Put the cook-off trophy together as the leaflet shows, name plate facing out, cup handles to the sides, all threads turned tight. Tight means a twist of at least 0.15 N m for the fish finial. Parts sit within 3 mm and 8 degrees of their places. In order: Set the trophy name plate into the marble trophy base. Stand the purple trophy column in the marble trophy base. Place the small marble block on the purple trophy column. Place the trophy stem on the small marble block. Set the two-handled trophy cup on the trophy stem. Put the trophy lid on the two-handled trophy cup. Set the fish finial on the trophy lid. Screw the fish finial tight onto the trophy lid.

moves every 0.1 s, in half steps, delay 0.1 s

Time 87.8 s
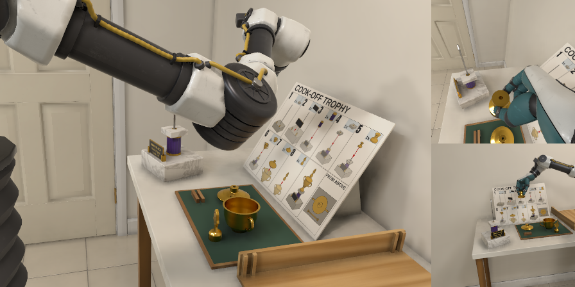C520 R515556496447585509517500599006t515533624i515563625m506545562r490543556l478542551e510536394

R428438568
R425444569
R423454571500502500500
R420466573
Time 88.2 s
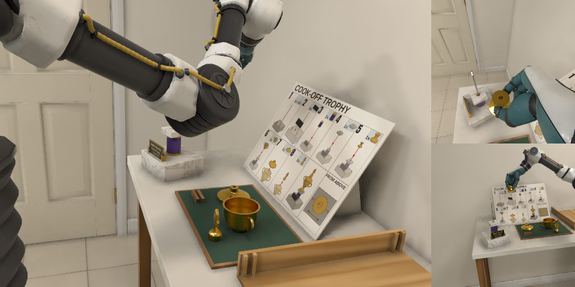C520 R502545510447584509517500599006t515533624i515563625m506545562r490543556l478542551e497538413

R420484573500504498500
R423506571
R430518564
R446522550
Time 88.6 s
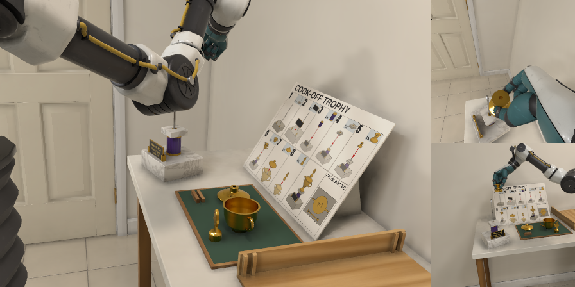C520 R486542525448585510519500598006t515533624i515563625m506545562r490543556l478542551e480537429

R464516531
R483508513
hold
hold
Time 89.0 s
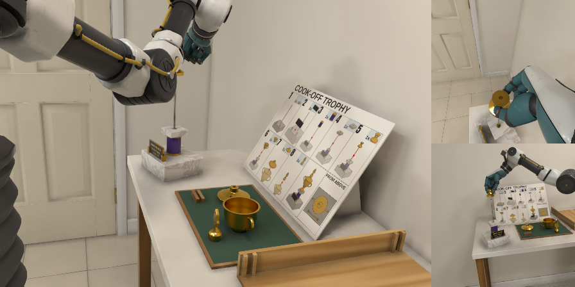C520 R479546533448585510519500598006t515533624i515563625m506545562r490543556l478542551e472535434

hold
hold
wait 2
R499498496
hold
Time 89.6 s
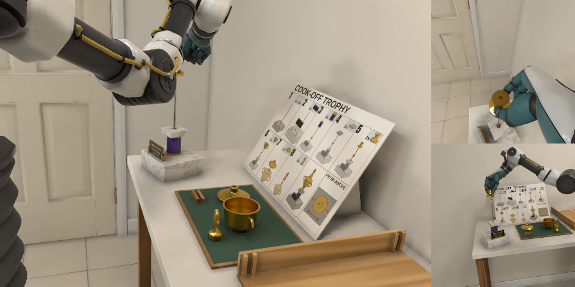C520 R479546533448585510519500598006t515533624i515563625m506545562r490543556l478542551e472535434

hold
hold
R498496498
R498500498500502500500
R498504498
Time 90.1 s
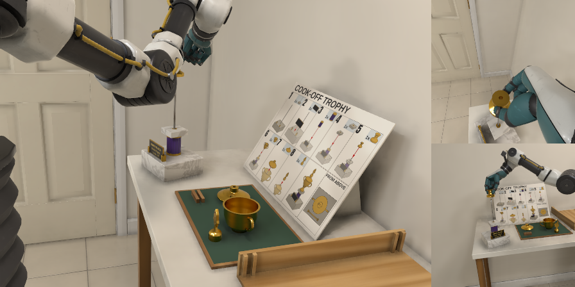C520 R479546533448585510519500598006t515533624i515563625m506545562r490543556l478542551e472536434

R497508497
R497508497
R497508497
R497508497
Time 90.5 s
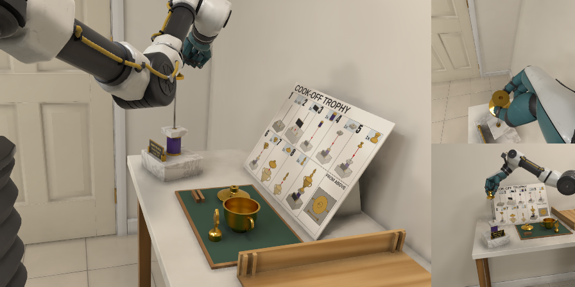C520 R479548533448585511520500598006t515533624i515563625m506545562r490543556l478542551e472537433

R497508497
R497508497
R498508498
R498506498
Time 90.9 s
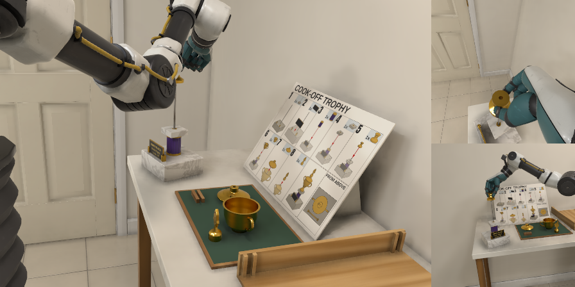C520 R479551533448585511520500598006t515533624i515563625m506545562r490543556l478542551e472538433

R498506498
R497504497
R497502497
hold
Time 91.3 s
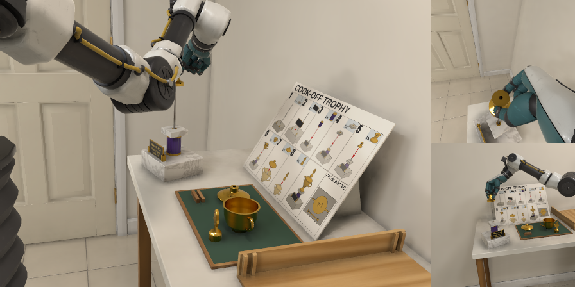C520 R479553533448585511520500598006t515533624i515563625m506545562r490543556l478542551e472539432

hold
R498520498
R498548498
R497570497
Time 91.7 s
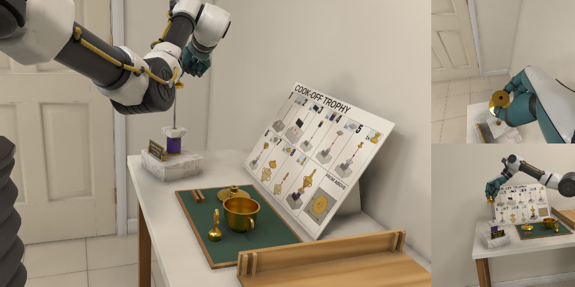C520 R479556533448585511520500598006t515533624i515563625m506545562r490543556l478542551e472539432

R497576497
R499576496
R499576496
R497568497
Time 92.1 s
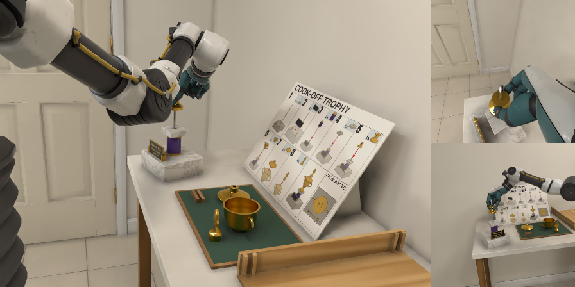C520 R479571533448585511520500598006t515533624i515563625m506545562r490543556l478542551e471543429

R497562497
R498544498
R499530496
hold
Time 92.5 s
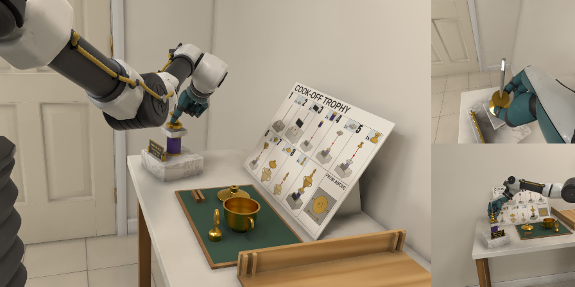C520 R479583533448585511520500598006t515533624i515563625m506545562r490543556l478542551e470545429

R497502497
R498498498
hold
hold
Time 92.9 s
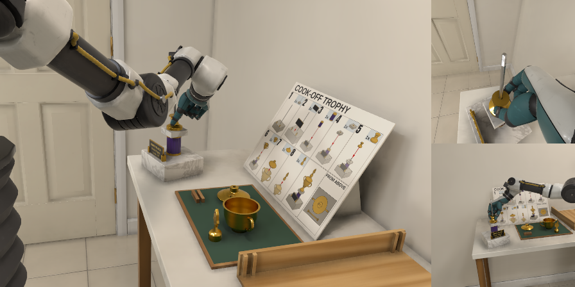C520 R479584533448585511520500598006t515533624i515563625m506545562r490543556l478542551e470545429

Rt501509497i501491497
Rt499500500i500500501
Rt500498500i500502500
Rt500496500i500504500
Rt500488500i500510499m500500502r500499502l500499501
Rt500485500i500514500m500497504r500497503l500500503
Rt500489500i500508500m500498507r500499505l500499504
